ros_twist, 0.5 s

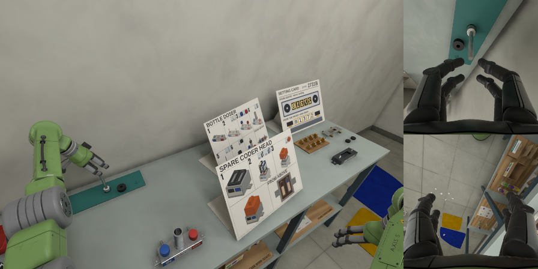R 402 -466 970, 0 0 -100, 57 82 0, 126, tips 18 -74 147, 18 74 147, -18 74 147, -18 -74 147. L 663 477 1010, 34 -26 -90, 60 80 -1, 24, tips 19 20 146, 18 -20 147, -18 -20 147, -18 20 147. Base. Head 4 36. Camera 121 7 1601, 81 6 -59, 7 -100 0

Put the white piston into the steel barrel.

right_twist: {linear: {x: 0.000, y: 0.000, z: 0.000}, angular: {x: 0.00, y: 0.00, z: 0.00}}
right_gripper: {position: 0.126}
right_thumb: {thumb_x: 0.000, thumb_y: 0.000, thumb_z: 0.000}
right_index: {index_x: 0.000, index_y: 0.000, index_z: 0.000}
right_middle: {middle_x: 0.000, middle_y: 0.000, middle_z: 0.000}
right_ring: {ring_x: 0.000, ring_y: 0.000, ring_z: 0.000}
left_twist: {linear: {x: 0.002, y: -0.003, z: -0.076}, angular: {x: 0.00, y: 0.00, z: 0.00}}
left_gripper: {position: 0.019}
left_thumb: {thumb_x: 0.000, thumb_y: -0.004, thumb_z: 0.001}
left_index: {index_x: 0.000, index_y: 0.000, index_z: 0.000}
left_middle: {middle_x: 0.000, middle_y: -0.001, middle_z: 0.002}
left_ring: {ring_x: 0.000, ring_y: -0.002, ring_z: 0.000}
cmd_vel: {linear: {x: 0.000, y: 0.000}, angular: {z: 0.000}}
head: {pan: 0.00, tilt: 0.00}
